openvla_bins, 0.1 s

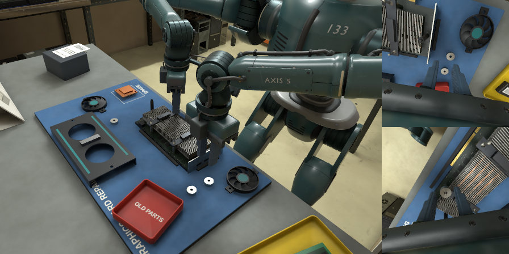R -41 -64 819, -5 78 63, -1 63 -78, 35. L 37 64 640, -5 78 62, 65 50 -58, 27. Base. Camera 544, 5 -78 -63

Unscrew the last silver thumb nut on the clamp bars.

128 128 128 126 164 157 80 128 128 128 128 128 128 62 128 128 128
